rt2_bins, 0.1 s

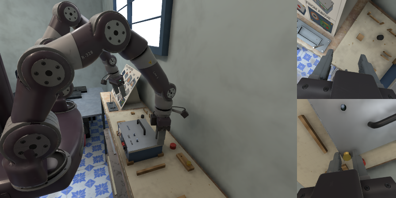R 451 -98 943, -1 2 -100, 25 97 2, 28. L 372 329 1008, 28 14 -95, 42 -91 -1, 60. Base. Camera 196 -556 1336, 36 85 -38, 93 -37 5

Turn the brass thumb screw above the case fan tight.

0 128 128 128 128 128 128 218 128 128 128 128 128 128 93 128 128 128
